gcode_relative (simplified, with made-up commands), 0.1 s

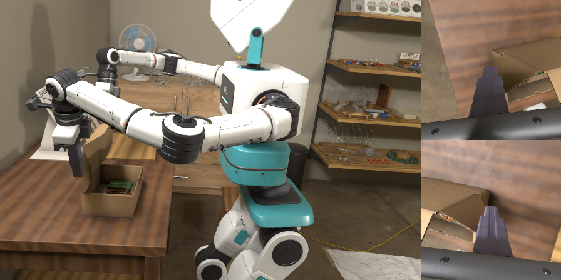R 530 -141 168, 2 29 -96, -8 -95 -29, 0. L 558 183 168, -3 -30 -95, -8 -95 30, 0. Base. Camera 371 1118 604, -16 -93 -33, -99 14 9

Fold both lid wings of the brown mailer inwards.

T1 G91 G1 X-2.0 Y12.2 Z-0.7 A-0.5 B0.1 C0.0 S0.0
T2 G91 G1 X-3.7 Y-11.7 Z-0.7 A0.7 B-0.1 C-0.1 S0.0
